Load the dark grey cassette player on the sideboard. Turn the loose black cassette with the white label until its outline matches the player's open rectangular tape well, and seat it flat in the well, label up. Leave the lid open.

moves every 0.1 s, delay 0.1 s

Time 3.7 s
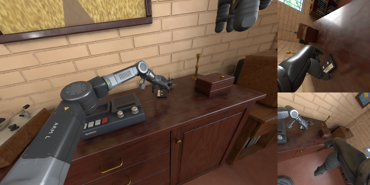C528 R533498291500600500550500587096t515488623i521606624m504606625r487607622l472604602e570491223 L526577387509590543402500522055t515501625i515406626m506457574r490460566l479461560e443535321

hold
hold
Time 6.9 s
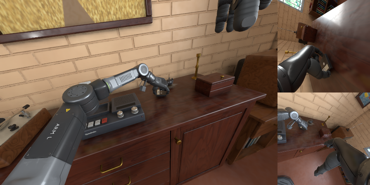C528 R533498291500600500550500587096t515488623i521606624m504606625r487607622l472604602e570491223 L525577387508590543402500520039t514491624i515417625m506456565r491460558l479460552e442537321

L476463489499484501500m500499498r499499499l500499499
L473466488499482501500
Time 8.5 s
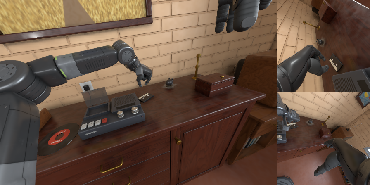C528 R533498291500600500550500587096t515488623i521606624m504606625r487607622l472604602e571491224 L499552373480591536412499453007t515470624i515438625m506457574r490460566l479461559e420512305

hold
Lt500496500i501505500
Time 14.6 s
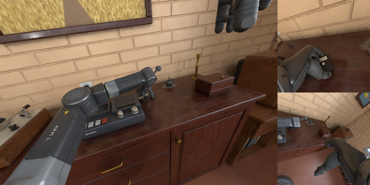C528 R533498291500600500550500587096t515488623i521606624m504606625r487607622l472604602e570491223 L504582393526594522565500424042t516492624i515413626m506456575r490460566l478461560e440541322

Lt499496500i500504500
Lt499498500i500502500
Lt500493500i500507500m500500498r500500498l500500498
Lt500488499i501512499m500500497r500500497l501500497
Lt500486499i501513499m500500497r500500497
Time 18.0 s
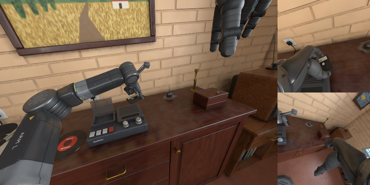C524 R539503299500600500550500586096t515488623i521606624m504606625r487607622l472604602e575498234 L491562379533592522548504412039t515490624i515416625m506455563r490457556l478458551e415536318

L461501457501507497500
L458503461501507497500
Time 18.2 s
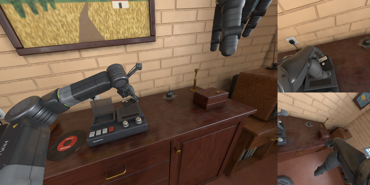C525 R539502299500600500550500586096t515488623i521606624m504606625r487607622l472604602e575498233 L484562370536591521544504410039t515490624i515416625m506455563r490457556l478458551e405539313

L454505465500508498500
L452505474500508498500
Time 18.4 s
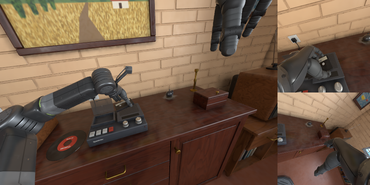C524 R539502299500600500550500586096t515488623i521606624m504606625r487607622l472604602e575498234 L475563362539590520539504408039t515490624i515416625m506455563r490457556l478458551e394544307

L451506483500508499500
L455507493501507499500
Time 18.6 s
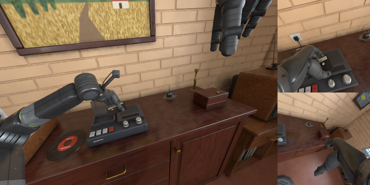C524 R539502299500600500550500586096t515488623i521606624m504606625r487607622l472604602e575498234 L466564357541589518534504406039t515490624i515416625m506455563r490457556l478458551e385551299

L460510501500506500500
L468512507500504500500e485520476
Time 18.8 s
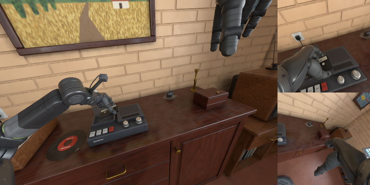C524 R539502299500600500550500586096t515488623i521606624m504606625r487607622l472604602e575498234 L457565355543589517529504404039t515490624i515416625m506455563r490457556l478458551e379558292

L478513511500503500500e490512483
L487510509e494506489
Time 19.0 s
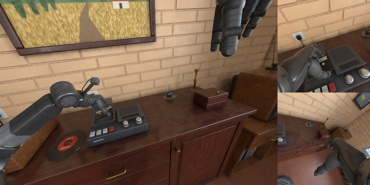C524 R539503300500600500550500586096t515488623i521606624m504606625r487607622l472604602e575498234 L450568356543589515526504404039t515490624i515416625m506455563r490457556l478458551e376563287

hold
hold
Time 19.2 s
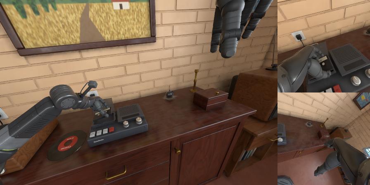C524 R539503300500600500550500586096t515488623i521606624m504606625r487607622l472604602e576498234 L447571359544589514525504403039t515490624i515416625m506455563r490457556l478458551e375565284

hold
hold
L500502500502500499500
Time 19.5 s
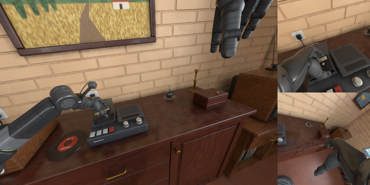C524 R539503300500600500550500586096t515488623i521606624m504606625r487607622l472604602e576498234 L446572359544589515525504403039t515490624i515416625m506455563r490457556l478458551e375565284

L500505502502500498500
L500508502502500498500
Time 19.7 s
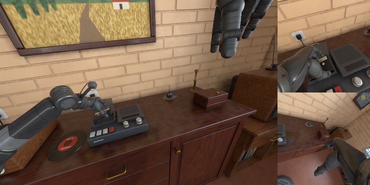C524 R539503300500600500550500586096t515488623i521606624m504606625r487607622l472604602e576498234 L446572359544588515525505403039t515490624i515416625m506455563r490457556l478458551e375565284

L500509501502500498500
L500510499
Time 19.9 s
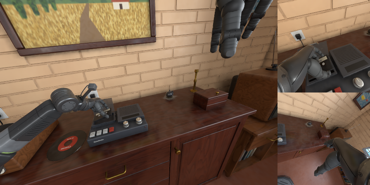C524 R539503300500600500550500586096t515488623i521606624m504606625r487607622l472604602e576498234 L446574360545588517525505403039t515490624i515416625m506455563r490457556l478458551e374566283

L500510499
L500508499
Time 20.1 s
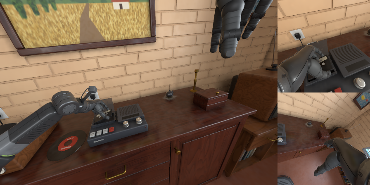C524 R539503300500600500550500586096t515488623i521606624m504606625r487607622l472604602e576498234 L446576360546587517525506403039t515490624i515416625m506455563r490457556l478458551e374567281

L500507499
hold
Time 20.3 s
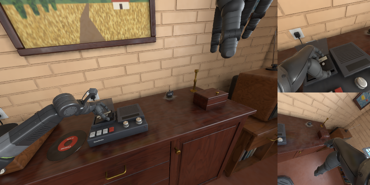C524 R539503300500600500550500586096t515488623i521606624m504606625r487607622l472604602e576498234 L446578361546587517525506403039t515490624i515416625m506455563r490457556l478458551e374568281

hold
L501500499
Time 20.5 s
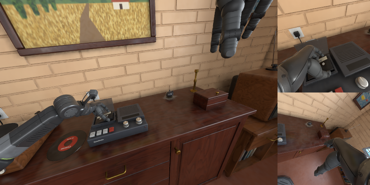C524 R539503300500600500550500586096t515488623i521606624m504606625r487607622l472604602e576498234 L446579361546587517525506403039t516490624i515416625m506455563r490457556l478458551e373568280

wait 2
Lt500493500i500507500
Lt499500500i500501500
Lt500501500i500499500
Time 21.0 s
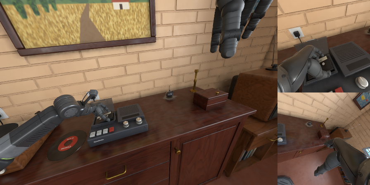C524 R539503300500600500550500586096t515488623i521606624m504606625r487607622l472604602e576498234 L446579361547587517525506403039t516490624i515416625m506455563r490457556l478458551e373568280

Lt500502500i500499500
Lt500502500i501498500
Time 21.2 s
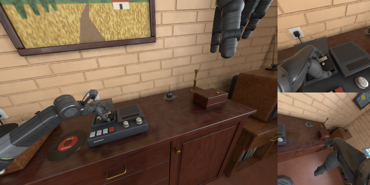C524 R539503300500600500550500586096t515488623i521606624m504606625r487607622l472604602e576498234 L446579361546587517525506403041t516492624i515415625m506455563r490457556l478458551e373568280

Lt499503500i500497500
Lt499504500i500497500
Li500496500
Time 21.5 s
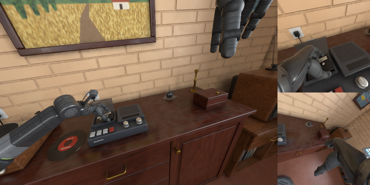C524 R539503300500600500550500586096t515488623i521606624m504606625r487607622l472604602e576498234 L446579361546587517525506403042t517492624i515414625m506455563r490457556l478458551e373568280

L500499499
Lt500499500
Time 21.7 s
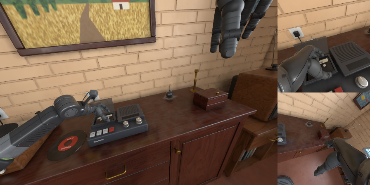C524 R539503300500600500550500586096t515488623i521606624m504606625r487607622l472604602e575498234 L446580361546587517525506403046t516495624i515413626m506455563r490457556l478458551e373568280

L500494499t500501500i500496499
L501485497t500501500i500495499
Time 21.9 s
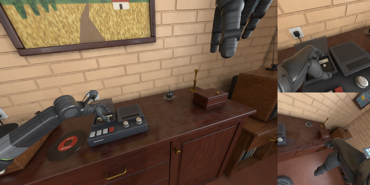C524 R539503300500600500550500586096t515488623i521606624m504606625r487607622l472604602e575498234 L446580360546587517525506403046t516495624i515413626m506455563r490457556l478458551e373568280

L502475495i500494499m500501505r500501502l500500502
L503469493i500496500m500500506r500502506l500501503
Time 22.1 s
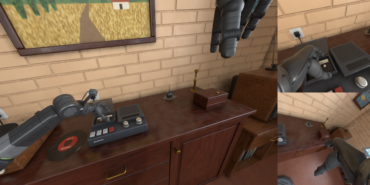C524 R539503300500600500550500586096t515488623i521606624m504606625r487607622l472604602e575498234 L446577360546587518525506403048t516496624i515410625m506455563r490457556l478458551e374568281

L503465491t500502500i500500501m500500506r500502504l501503504
L503461490500501500500m500500506r500503504l501502505
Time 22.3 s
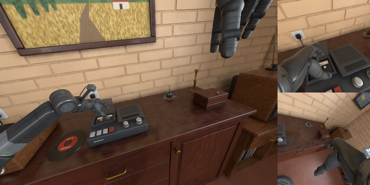C524 R539503300500600500550500586096t515488623i521606624m504606625r487607622l472604602e575498234 L447572359546587518525506403049t516496624i515407625m506456567r490458558l478459553e374567282

L503459488t499502500i500501500m500501505r500502504l500500503
L503459486l500500503
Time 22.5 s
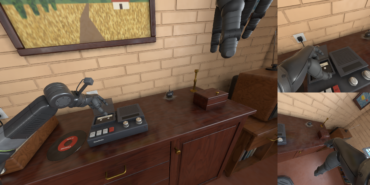C524 R539503300500600500550500586096t515488623i521606624m504606625r487607622l472604602e576498234 L447564357546587517525506403050t516497625i515408626m506456570r490460561l479461556e375565285

L503468487
L502483493m500500501r500499502
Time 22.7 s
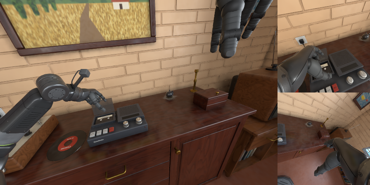C524 R539503300500600500550500586096t515488623i521606624m504606625r487607622l472604602e576498234 L448556355547587517524506403051t515498625i515408625m506457573r490461564l478460557e377562288

L501495497l501500501
hold
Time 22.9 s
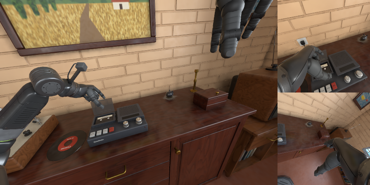C524 R539503300500600500550500586096t515488623i521606624m504606625r487607622l472604602e575498234 L448552353547587517524506403051t515498625i515408625m506457574r490461565l478461558e378560289

hold
hold
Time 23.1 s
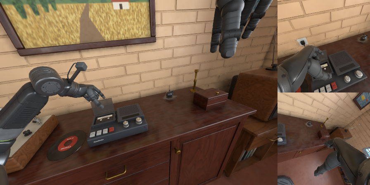C524 R539503300500600500550500586096t515488623i521606624m504606625r487607622l472604602e575498234 L448552353547587517524506403051t515498624i515408625m506457574r490460566l479461559e378560289

hold
hold
